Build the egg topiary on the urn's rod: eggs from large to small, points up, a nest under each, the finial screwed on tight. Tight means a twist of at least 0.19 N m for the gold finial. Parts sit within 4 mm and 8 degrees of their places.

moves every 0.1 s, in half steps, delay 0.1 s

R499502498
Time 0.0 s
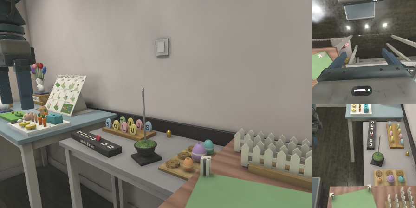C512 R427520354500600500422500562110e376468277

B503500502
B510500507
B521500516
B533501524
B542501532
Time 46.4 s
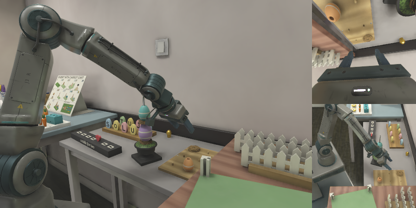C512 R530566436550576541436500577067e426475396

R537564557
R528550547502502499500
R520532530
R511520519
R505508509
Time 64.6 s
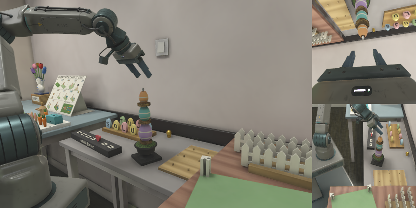C512 R490510442547576545430501572055e374469413

R500456500e501456502
R500458500e500456500
R500458500e502456499
R500458500e502458499
R500458500e501458502
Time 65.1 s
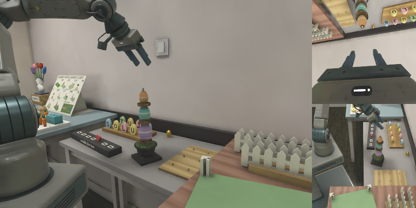C512 R490498443547576545430501572055e374457413

R500458500e501456502
R500460500e500454500
R500468500e500456500
R500482500e500472500
hold
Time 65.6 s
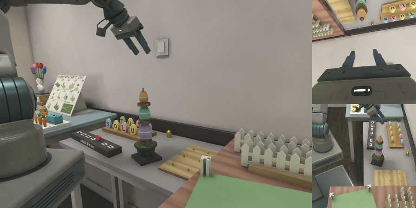C512 R490489443547576545430501572055e374446413

hold
hold
hold
R506512511497498503500
R511528522494494505500
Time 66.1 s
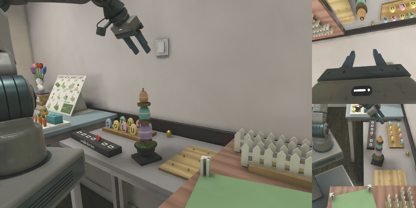C512 R490489443547576545430501572055e374444413

R518550540488492507500
R523566553485488510497
R525580562483486511500e564506543
R528584562483486511500e566518552
R528584562482486510500e565530560
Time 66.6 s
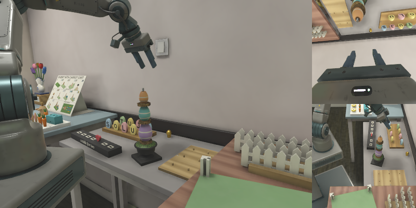C512 R496505455537584539423503564052e385444419

R527584561482486510500e564538561
R526586559483486511500e562546563
R526588559483488511500
R526590556483488511500
R525590555483488511500
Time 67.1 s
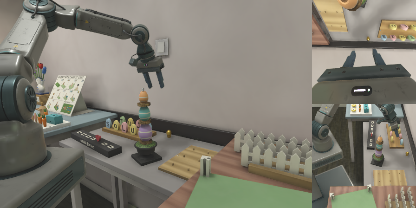C512 R503528471524593528416505554052e402455436

R523590553485488510500e557572554
R523590553486488509500e555578551
R522592552486488509500e556578542
R522592549486488509500e558578535
R522594549486488509500e560582531
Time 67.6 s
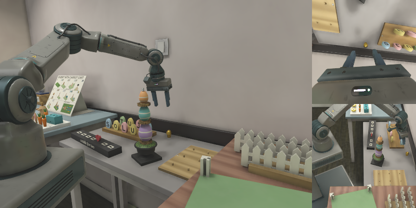C512 R509552485512598516410504544052e418473449

R522594549486488509500e562584524
R523594546486488509500e567588518
R521590545486490509500
R518578540489492506500
R514562533491492505500
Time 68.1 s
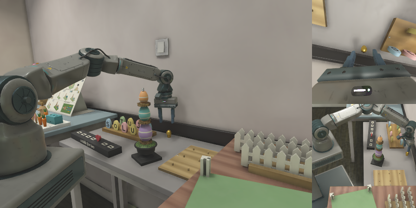C512 R515577497503600504406502534052e435496455

R509538521495494504500
R507522512497498503500
R504508505
hold
hold
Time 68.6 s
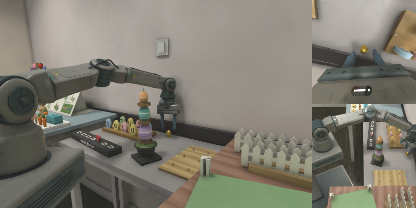C512 R516585501500600499405501531052e444507454

hold
hold
R501514502
R501528502
R503540500
R500540500
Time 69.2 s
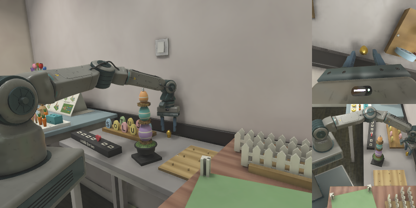C512 R517589502501600500405501531052e445509454

R500532500
R500520500
R500508500
hold
hold
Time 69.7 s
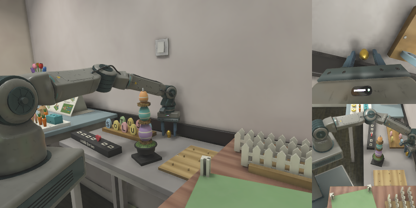C512 R517595501501600500405501531052e446513454

hold
R500500500500500500466
hold
hold
hold
hold
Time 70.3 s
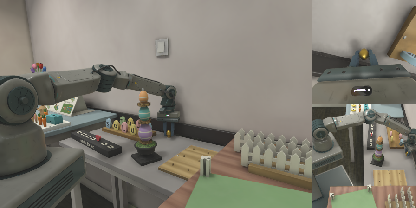C512 R517595502501600500405501531027e446513454

hold
R500482500e494496502
R500460500500498500500
R496430495500494500500
R496410485500490500500
R488398473500482500500e467428501
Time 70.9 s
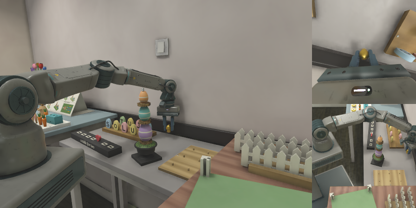C512 R516585501501600500404501528027e444508454

R482400463500474500500
R477406454500468500500
R476412449499464498500
R476420449497462500500e457430486
R476424449498460501500e462434482
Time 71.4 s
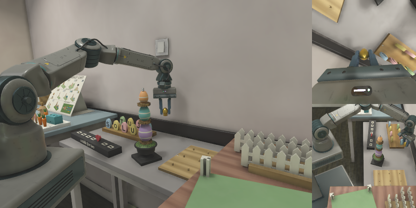C512 R511560490501600501400501502027e433487452

R477426447498460501500e465434477
R477424447500462500500e466430471
R474424449500462500500e466432468
R476424449499462498500
R478424448497462500500
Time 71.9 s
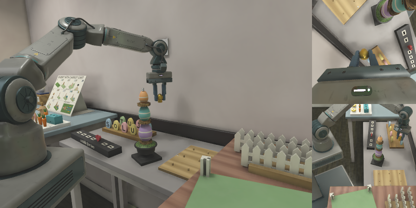C512 R505540477501600501406501467027e424469446

R476426449498462501500
R477426447500462500500e473440455
R475428445500462500500
R473434442498462501500
R470442436498462501500
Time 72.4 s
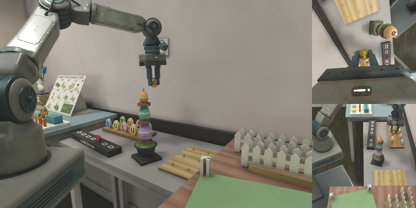C512 R499521463501600500422501437027e416452434

R466456427500462500500e465442433
R462472423500464500500e464446428
R465494430499472498500e472458438
R475512445497480500500e482472453
R486522470498488501500e492488478
